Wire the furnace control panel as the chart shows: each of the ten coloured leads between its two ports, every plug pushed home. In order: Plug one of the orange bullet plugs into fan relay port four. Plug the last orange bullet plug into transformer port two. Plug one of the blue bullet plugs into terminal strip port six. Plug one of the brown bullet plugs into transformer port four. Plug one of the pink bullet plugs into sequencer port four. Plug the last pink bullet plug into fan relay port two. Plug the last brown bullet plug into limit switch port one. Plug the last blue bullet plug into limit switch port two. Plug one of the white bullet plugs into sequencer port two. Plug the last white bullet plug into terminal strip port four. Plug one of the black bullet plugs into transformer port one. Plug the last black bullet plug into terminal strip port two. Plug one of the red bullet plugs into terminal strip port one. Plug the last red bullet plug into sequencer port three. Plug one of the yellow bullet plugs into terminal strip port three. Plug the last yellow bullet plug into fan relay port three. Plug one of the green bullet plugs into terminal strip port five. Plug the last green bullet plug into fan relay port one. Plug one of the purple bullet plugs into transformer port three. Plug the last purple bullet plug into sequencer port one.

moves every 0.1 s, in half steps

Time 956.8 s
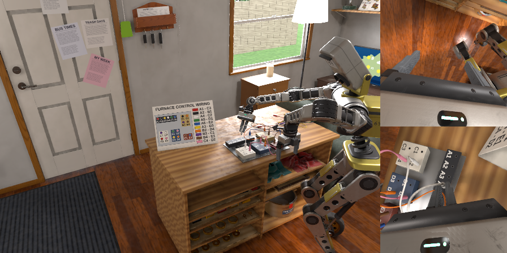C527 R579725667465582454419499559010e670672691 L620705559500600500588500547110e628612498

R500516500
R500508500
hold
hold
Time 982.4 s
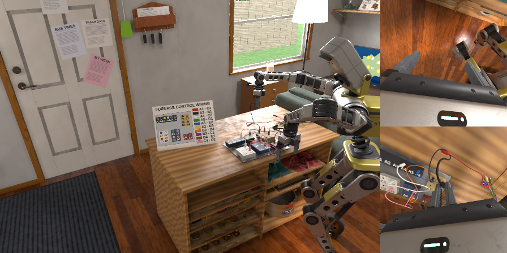C527 R608692697499600502547499588010e680645704 L621705559500600500588500547110e628612498

R413500440514506529500e457496475
R415500436516506528500e453494469
R415500434515506526500
R417500433515506526500
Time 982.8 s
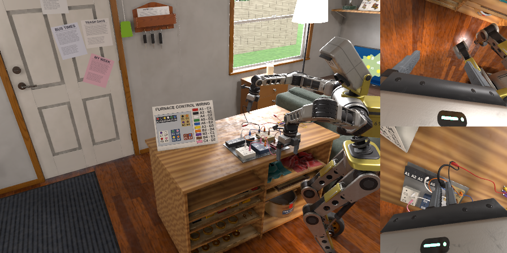C527 R590692683480597513551499586010e670645697 L621705559500600500588500547110e628612498

R419500431515506526500
R420508433517506525500
R422516436517506525500
R431536443517506525500
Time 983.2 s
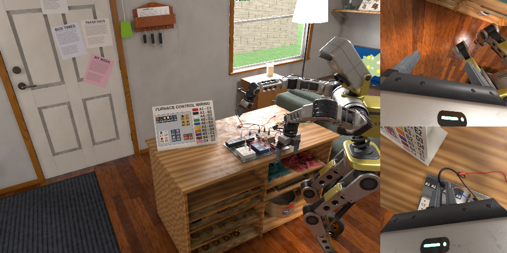C527 R572693668463589525555499583010e658646685 L620705559500600500588500547110e628612498

R445556453517506525500
R465578468515506523500e480538466
R482594483514506522500e489544476
R494600494509502513500e496548483
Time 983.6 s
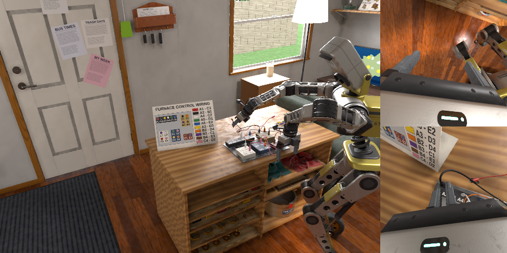C527 R564709660450578537559500581010e653654676 L620705559500600500588500547110e628612498

R499596498
R501574502
R503552501
R500530500
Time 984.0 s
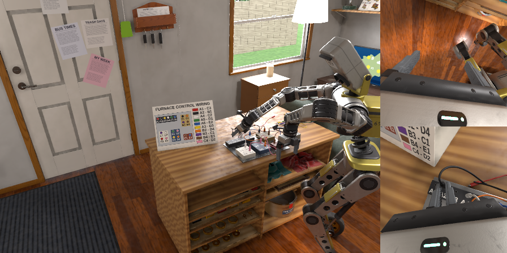C527 R563725660448577538559500581010e653663673 L620705559500600500588500547110e628612498

R500518500
R501508502
hold
R500500500
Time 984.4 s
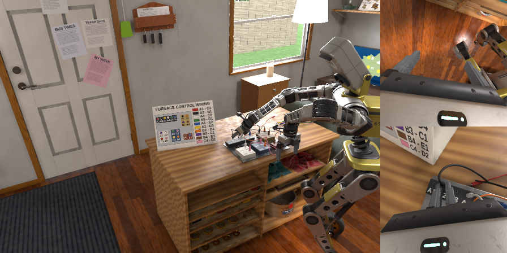C527 R564728660448577538559500581010e653664672 L620705559500600500588500547110e628612498

hold
hold
R500506500
R499512498
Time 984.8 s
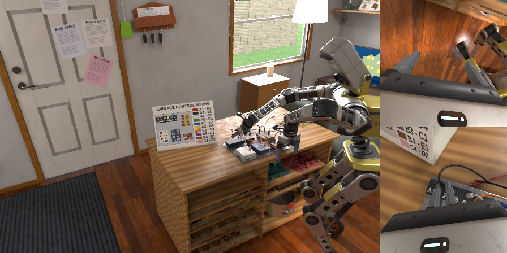C527 R563728660448577538559500581010e653664672 L621705559500600500588500547110e628612498

R499514498
R500514500
R500518500
R500524500
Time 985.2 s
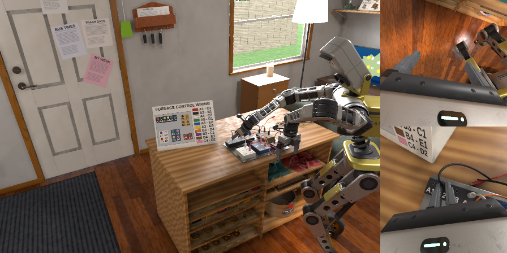C527 R563731660448577538559500581010e653666671 L621705559500600500588500547110e628612498

R500530500
R500536500
R500528500499500498500
hold
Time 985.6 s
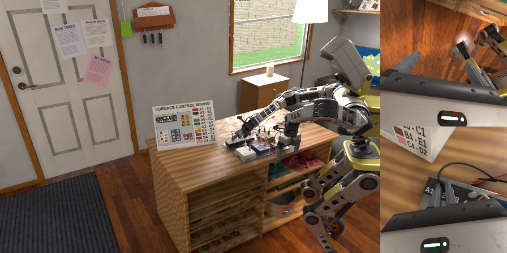C527 R563732660447575539559500580010e653667670 L621705559499600500588501547110e628612498

R500520500
R500512500
hold
hold
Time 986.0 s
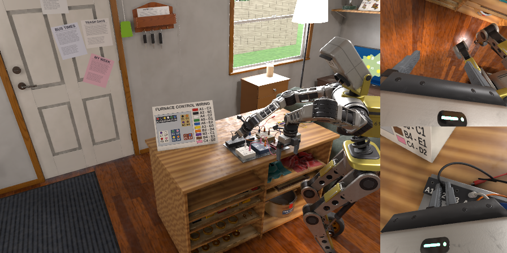C527 R563732660448576539559500580010e653667670 L621705559500600500588500547110e628612498

R500502500500500500500
hold
hold
hold
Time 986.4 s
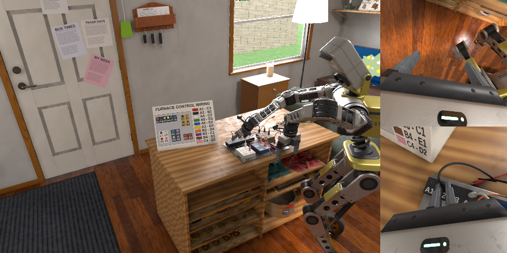C527 R563732660448576539559500580010e653667671 L621705559500600500588500547110e628612498

R498502501500500500515
R500502500500500500509
R500500500
hold
R500498500
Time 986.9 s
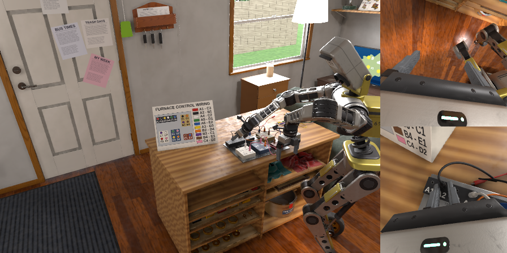C527 R563732660448576539559500581019e653667670 L620705559500600500588500547110e628612498

R508474494499500498500
R518440488
R524414482
R527402482499500498500e507448532
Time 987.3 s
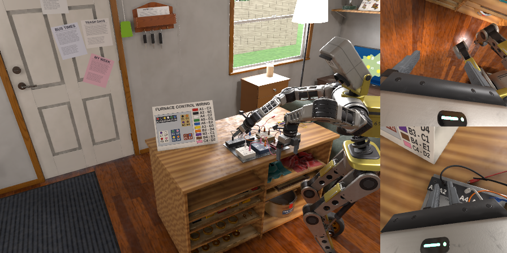C527 R567721658448576539559500581019e654662675 L621705559500600500588500547110e628612498

R527396487504498495500e505442526
R527398494512494490500e505440518
R533408514518488483500e505442518
R539418537522486478500
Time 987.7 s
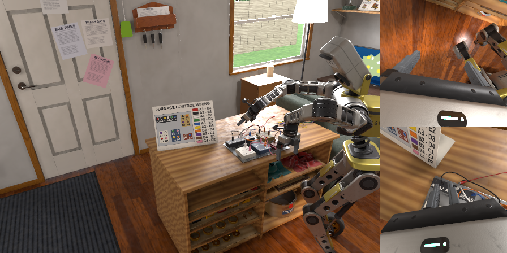C527 R573700657451577542555490583019e655650680 L620705559500600500588500547110e628612498

R551444560524484475500
R561470575523482473500
R567492583522484471500
R567498583521484470500e548482547
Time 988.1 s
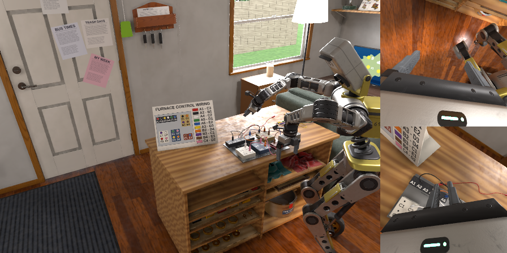C527 R585692672460577549540466585019e663643690 L621705559500600500588500547110e629613498

R565500580519484471500e546480541
R565500580518486469500e551486541
R565500580518486469500e550488536
R565500580515486468500e551490533
